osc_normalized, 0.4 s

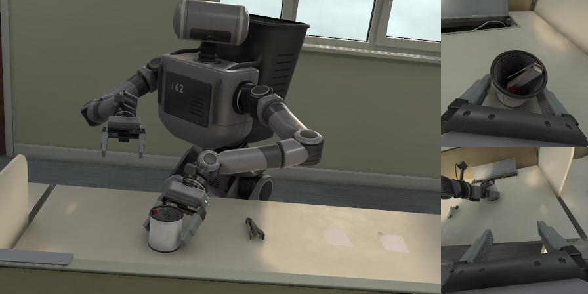R 485 103 106, 55 69 -47, 77 -63 -1, 94. L 599 432 33, 79 20 -58, 23 -97 -2, 94. Camera 1315 1185 612, -72 -62 -33, -68 73 10

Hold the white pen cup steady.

[0.000, 0.000, 0.000, 0.000, 0.000, 0.000, -1.00, -0.071, -0.015, 0.019, 0.000, 0.000, 0.000, -1.00]
